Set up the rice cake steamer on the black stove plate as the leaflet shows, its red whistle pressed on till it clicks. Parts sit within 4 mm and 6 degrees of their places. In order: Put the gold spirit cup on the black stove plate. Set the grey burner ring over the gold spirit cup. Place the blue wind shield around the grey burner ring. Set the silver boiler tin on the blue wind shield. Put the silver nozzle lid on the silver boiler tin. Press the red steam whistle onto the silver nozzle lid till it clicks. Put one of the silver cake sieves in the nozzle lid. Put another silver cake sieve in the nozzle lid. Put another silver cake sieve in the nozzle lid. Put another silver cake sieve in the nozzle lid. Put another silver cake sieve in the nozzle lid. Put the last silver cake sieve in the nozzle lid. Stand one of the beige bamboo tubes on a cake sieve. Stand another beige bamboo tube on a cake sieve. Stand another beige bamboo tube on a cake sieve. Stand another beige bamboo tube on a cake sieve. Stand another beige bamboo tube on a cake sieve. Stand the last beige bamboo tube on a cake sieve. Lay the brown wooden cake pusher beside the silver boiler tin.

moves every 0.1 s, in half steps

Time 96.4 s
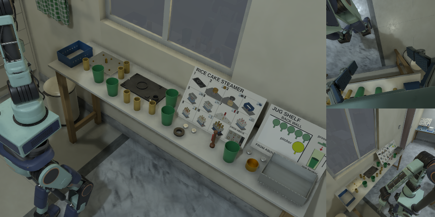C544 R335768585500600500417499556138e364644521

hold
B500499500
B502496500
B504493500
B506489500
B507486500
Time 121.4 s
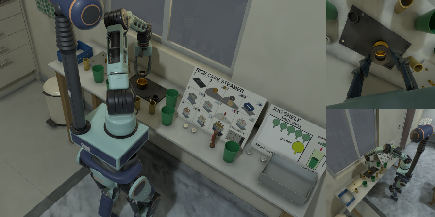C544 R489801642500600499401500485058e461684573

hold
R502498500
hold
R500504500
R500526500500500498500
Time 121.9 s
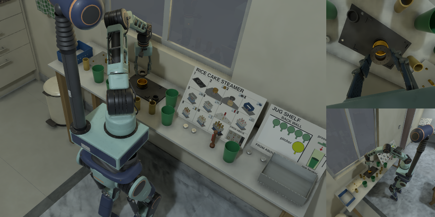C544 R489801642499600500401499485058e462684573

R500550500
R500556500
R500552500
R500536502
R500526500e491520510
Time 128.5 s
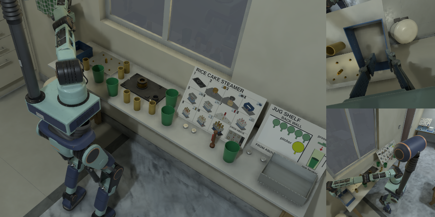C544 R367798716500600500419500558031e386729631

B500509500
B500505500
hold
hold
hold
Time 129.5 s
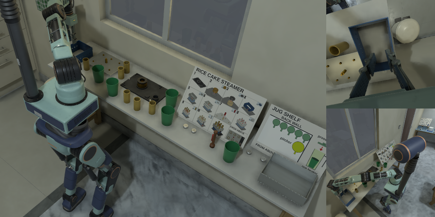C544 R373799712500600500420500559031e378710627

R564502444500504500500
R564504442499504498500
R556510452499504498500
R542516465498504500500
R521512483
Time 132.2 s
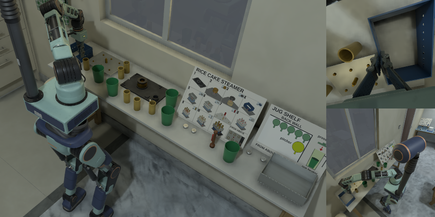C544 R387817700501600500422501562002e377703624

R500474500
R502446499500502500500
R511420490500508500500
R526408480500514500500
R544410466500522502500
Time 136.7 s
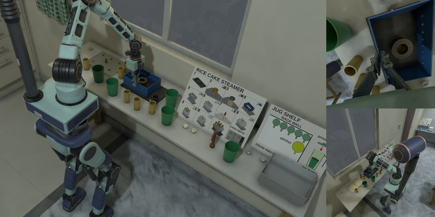C544 R479815629501600500561499579007e420680617

hold
hold
R500496500
R500476500
R500454498500498500500
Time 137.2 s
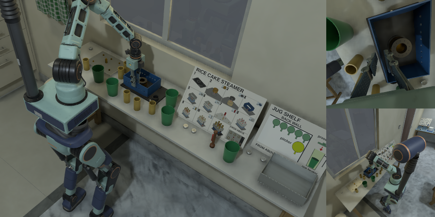C544 R480811629501600500561499579023e419679616

R509450490500494500500e486476482
R522458479500490500509
R542468463500480500500
R559476447500470502500
R572480436500466502500
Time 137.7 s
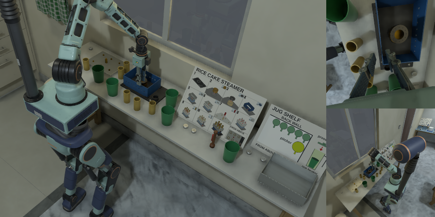C544 R490802619500600501545499589032e423673610

R578482431500462500500
R578482431500462500500
R578484429498462500500e561498472
R578486431498462500500e558504474
R578488431500462498500e560504468
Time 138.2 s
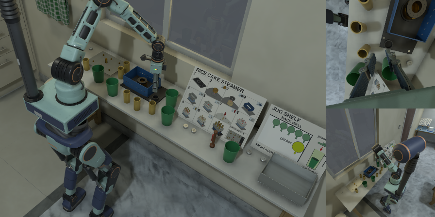C544 R511797600500600500511500599032e441672601

R580488430500460498500
R578488429500462500500
R578488429500462500500
R580488430500462500500
R578490431500462498500
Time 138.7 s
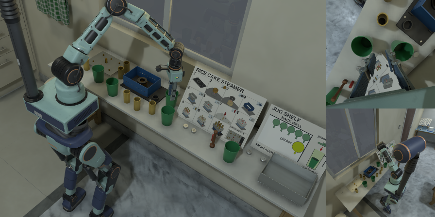C544 R533794581500600501475499597032e459675590

R578492431500462498500
R578492431500462498500e556528459
R580492432500462500500
R578492431498462500500
R578494431500462498500
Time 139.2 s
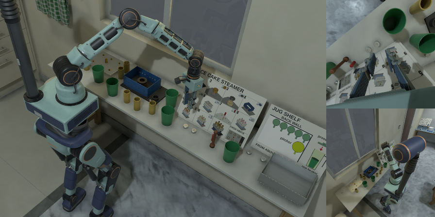C544 R554792562499600500442499581032e475683577

R578496429500462498500
R575498433500464498500
R564502444500468498500
R551504455500474498500
R529504476500486498500
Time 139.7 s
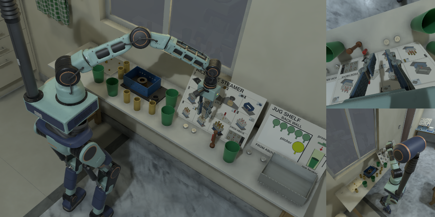C544 R571792547499600501421499561032e488696562

R510502492
hold
hold
hold
B500498500
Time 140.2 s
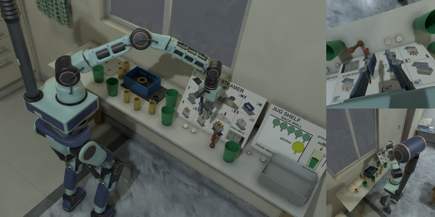C544 R571792547500600501420500561032e488697561

B500495500
B499492500
B499488500
B499485500
B499481500
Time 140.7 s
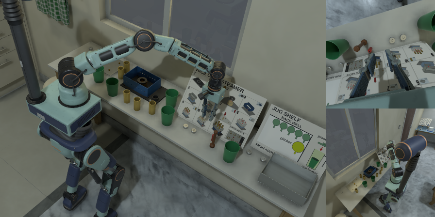C544 R575792544500600501420500561032e492697558

B499478500
B498476500
B498474499
B498471499
B498468500
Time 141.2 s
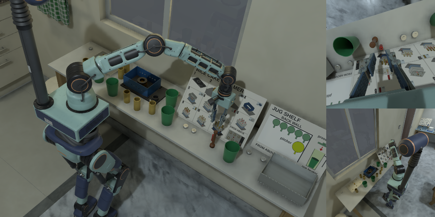C544 R587792534500600501421500561032e503697550

B498465500
B498465500
B498463500
B497462500
B497462499
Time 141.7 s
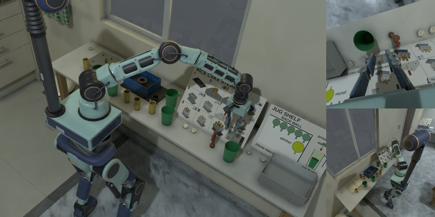C544 R603792522500600501421500561032e519697538

B498461499
B498461500
B497461500
B497461499
B498463499
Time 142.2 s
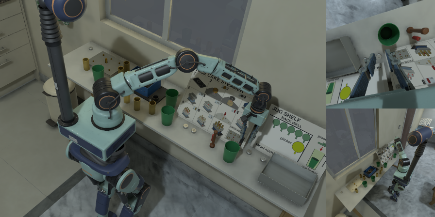C544 R620792508500600501421500561032e536697525

B498464500
B498465500
B498467500
B498469500
B498471500
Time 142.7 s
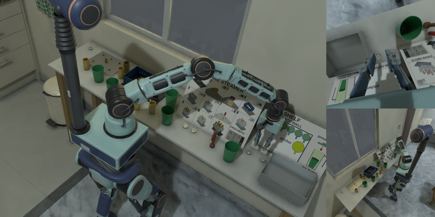C544 R635792498500600501421500561032e550697513

B498474499
B498477499
B499479500
B499482500
B499486500
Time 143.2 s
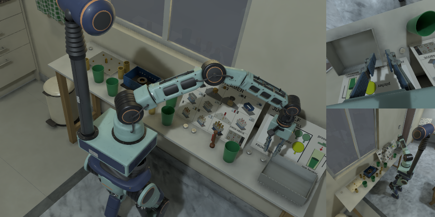C544 R644792490500600501421499561032e560697506

B499490500
B500493500
B500496500
hold
hold
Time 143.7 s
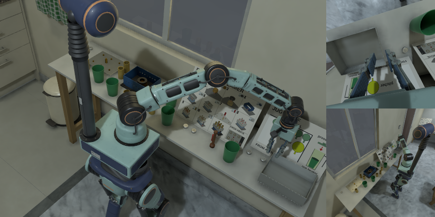C544 R646792489500600501421500561032e563697504

hold
hold
R500534500
R500568502
R500592502
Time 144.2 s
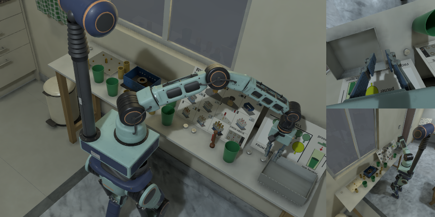C544 R646802489500600501421499561032e564700504

R500590502498498500500
R498576501
R500556502
R500530500
hold
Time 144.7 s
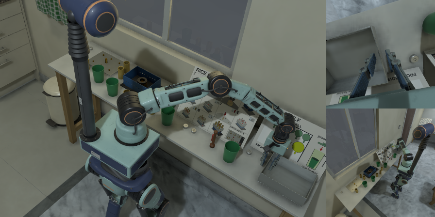C544 R646817489500600500420500561032e568709504

hold
R500500500500500500468
hold
hold
hold
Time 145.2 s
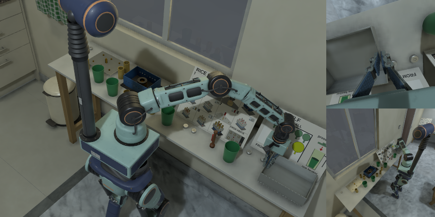C544 R646817489500600500420500561002e568709504

hold
hold
hold
hold
R500474500
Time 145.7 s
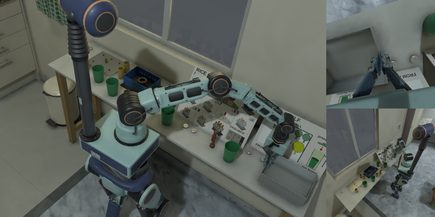C544 R646817489500600500420500561002e568709504

R497446503
R490418514
R481402524e467428533
R467400541e454418544
R457408553
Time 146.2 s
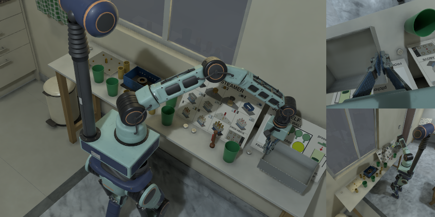C544 R640795496499600501421499561002e561695508

R450418559
R447424563
R441428568
R438432571
R438440573498500500500
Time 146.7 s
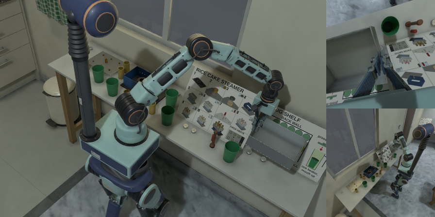C544 R625776514499600501421499561002e545676517

R437444575
R435446574
R435446576e431458528
R435450576
R434454580
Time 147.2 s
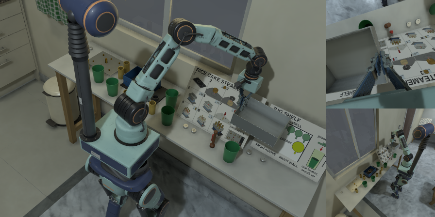C544 R607763535499600501421499561002e527664524

R433456578
R433458576
R432460580
R432462582
R432464580
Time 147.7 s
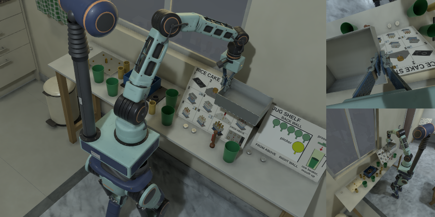C544 R589753556498600501421498561002e512657526

R432464582
R432466582
R430470581
R432472580498500500500e464498518
R431472583e465502522
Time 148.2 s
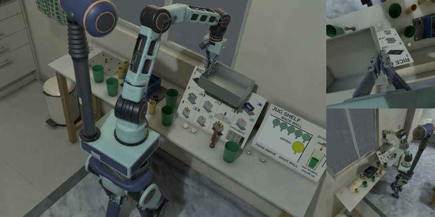C544 R570745578497600500421498561002e502655528

R429476583
R430478581
R430482581
R429486583
R432492582
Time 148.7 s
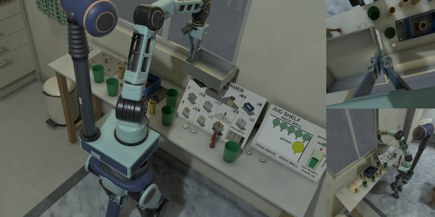C544 R551741601497600500421498561002e496657534

R435500576
R448514559
R465522539
R485516519
hold
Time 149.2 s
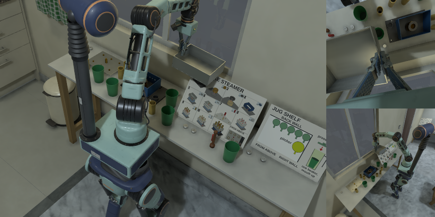C544 R541745613497600501421497561002e493661541

hold
hold
R500496498497500495500
hold
B500502500
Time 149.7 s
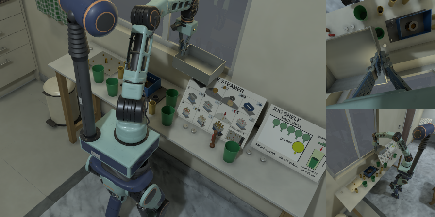C544 R541745612497600501421498561002e493661541

R500496500497500497500 B500506500
B501511500
B501515500
B501519500
B501522500
